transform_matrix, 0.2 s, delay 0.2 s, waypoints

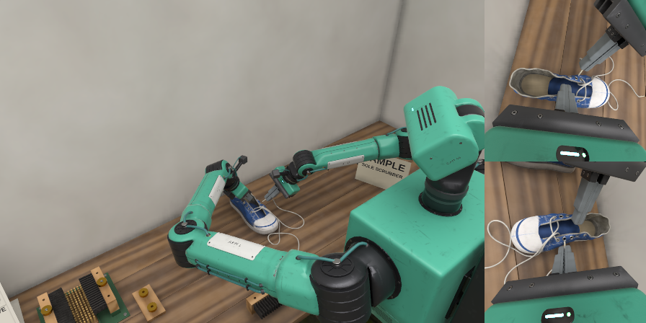R 665 -54 92, 41 43 -81, 89 -2 45, 1. L 705 12 100, -1 -56 -83, -100 2 0, 0. Base. Camera -200 650 1073, 67 -46 -59, -58 -81 -3
right matrix: -0.178 0.894 0.412 0.665 0.905 -0.016 0.425 -0.054 0.387 0.449 -0.806 0.092; gripper: 0.001
left matrix: -0.016 -1.000 -0.009 0.705 -0.826 0.018 -0.563 0.012 0.563 -0.001 -0.827 0.100; gripper: 0.000
base: 0.000 0.000 0.000

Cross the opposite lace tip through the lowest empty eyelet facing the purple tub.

right matrix: -0.179 0.896 0.407 0.669 0.900 -0.018 0.435 -0.048 0.397 0.444 -0.803 0.086; gripper: 0.000
left matrix: -0.013 -1.000 -0.014 0.705 -0.823 0.018 -0.568 0.011 0.568 0.005 -0.823 0.100
